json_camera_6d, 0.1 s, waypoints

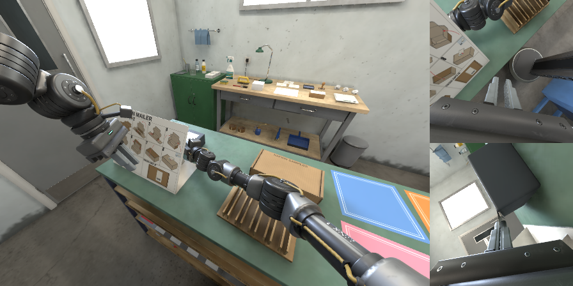R -158 -2 772, -57 -39 73, -14 92 37, 0. L -237 60 412, 34 73 59, 7 61 -79, 14. Base. Head 6 38. Camera 561, 0 -79 -62
{"right": {"position": [-0.158, -0.002, 0.772], "rotation": [0.810, -0.106, 0.577, -0.145, 0.917, 0.372], "gripper": 0.000}, "left": {"position": [-0.237, 0.060, 0.412], "rotation": [0.937, -0.310, -0.159, 0.067, 0.610, -0.789], "gripper": 0.014}, "base": [0.000, 0.000, 0.000], "head": [0.104, 0.664]}

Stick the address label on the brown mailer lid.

{"right": {"position": [-0.156, -0.038, 0.740], "rotation": [0.813, -0.116, 0.571, -0.132, 0.918, 0.375], "gripper": 0.000}, "left": {"position": [-0.238, 0.060, 0.411], "rotation": [0.937, -0.309, -0.162, 0.065, 0.610, -0.789], "gripper": 0.014}, "base": [0.000, 0.000, 0.000], "head": [0.111, 0.666]}
